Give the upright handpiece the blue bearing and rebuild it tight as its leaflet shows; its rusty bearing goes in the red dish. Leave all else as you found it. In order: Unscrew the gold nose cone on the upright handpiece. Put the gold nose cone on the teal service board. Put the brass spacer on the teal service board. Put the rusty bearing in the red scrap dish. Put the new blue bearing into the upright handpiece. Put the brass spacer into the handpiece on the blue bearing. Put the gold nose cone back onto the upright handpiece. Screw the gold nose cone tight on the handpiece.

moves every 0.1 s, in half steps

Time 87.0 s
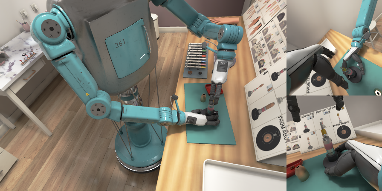C545 R551675377562551559573490432067t517514625i522591628m505601626e439624362 L554636375500600500535500594096t516512623i523395624m507397625e556608464

hold
L500490508500492500500t500497501i500503501m500504500
L499484522500480500500t500491501i500509501m500511500
L499492544500460500500t500489501i500511501m500513500
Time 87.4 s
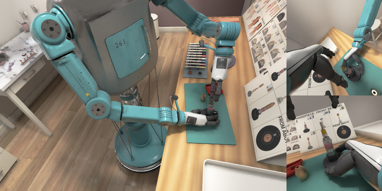C545 R551675377562551559573490432067t517514625i522591628m505601626e439624362 L554634378500600500525500597090t516506625i524401626m507401625e556608467

L496508564500442500500t499488500i500512500m500513500
L496522570500432500500t499489500i500511500m500512501
L496530564500430500500t500488500i500511500m500512500
L497540552500428500500t500487500i500511500m500512500e437536550
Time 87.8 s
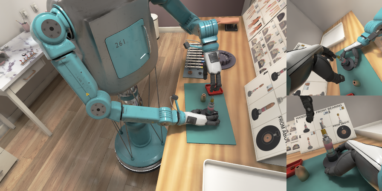C545 R551675377562551559573490432067t517514625i522591628m505601626e439624362 L553639392500600500475500597061t515492625i524415626m507417625e549612483

L499552542500428500500t500489500i500511500m500505500e426544531
L498564532500430500500t500496500i500505500m500505500
L498570526502432500500t500497500i500504500
L497566520502440500500t500501500m500501500
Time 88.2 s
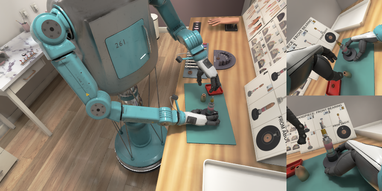C545 R551675377562551559573490432067t517514625i522591628m505601626e439624362 L553653399499600500430500572047t515485625i524423626m507423625e532621488

L499558514502454498500t500495499i500504499m500503499
L498548506502474498500t500499500i500501500m500501500
L498538502t500495500i500503500m500503500
L500522500500500500500t500500501i500499500m500499500
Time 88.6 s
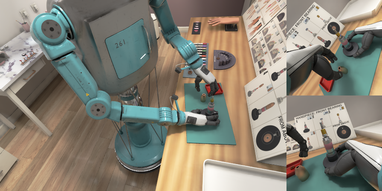C545 R551675377562551559573490432067t517514625i522591628m505601626e439624362 L553662401500600500420500559041t515481624i524426625m507425625e523625487

Lm500499500
Lt500502500m500499500
hold
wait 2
L500522502t500495500i500504500m500505500
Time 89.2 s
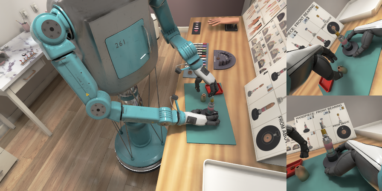C545 R551675377562551559573490432067t517514625i522591628m505601626e439624362 L553662401500600500420500560044t515483625i524424625m507424625e523625487

L502544504
L502548504t500495500i500504500
L502540502t500496499i500501500
L500524500t500499500i500501500
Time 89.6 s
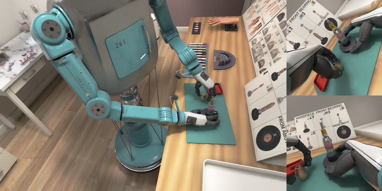C545 R551675377562551559573490432067t517514625i522591628m505601626e439624362 L553671401500600500420500560034t515477624i524428625m507429625e521625489

Lt500496499i500501500m500502500
Lt500501500m500501500
L500500500
Lt500499500i500502500m500502500
Lt500497500i500504500m500505500
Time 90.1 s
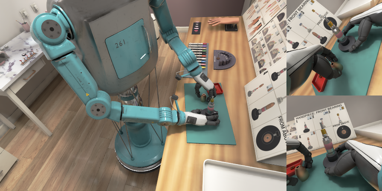C545 R551675377562551559573490432067t517514625i522591628m505601626e439624362 L553672401500600500420500560030t515476624i523430625m507431625e520625489

hold
Lt500497500i500504500m500505500
Lt500497500i500504500m500505500
Lt500497500i500504500m500505500
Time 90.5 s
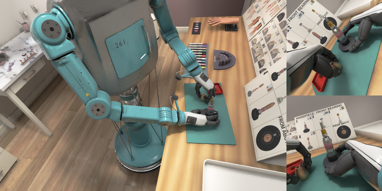C545 R551675377562551559573490432067t517514625i522591628m505601626e439624362 L553672401500600500420500560022t515473624i524435625m507436625e520625489

Lt500502500i500504500m499500500
Li500504500m500499500
Lt500495499i500501500m500503499
Lt501489498i500501499m500506498
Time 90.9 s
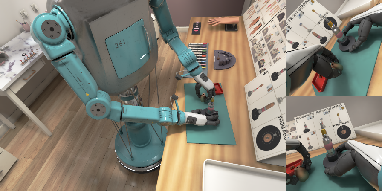C545 R551675377562551559573490432067t517514625i522591628m505601626e439624362 L553672401500600500420500560021t515474624i524437625m506438625e520625489

L500496500t501490498m500505498
L500478498500498500500i499502499
L501452492500496500500t500492498i499503499
L502428472500482500500i499504499e505510452
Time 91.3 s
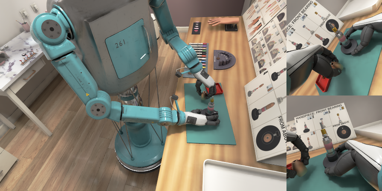C545 R551675377562551559573490432067t517514625i522591628m505601626e439624362 L553665400500600500418500557020t516472624i523436625m507438625e521625487

L503412452500468500500
L500402438500462502500t500491498m500506498
L500398434500460502500t500489498i500505499e520500371
L502400436502460500500t501488497m499507498e532484366
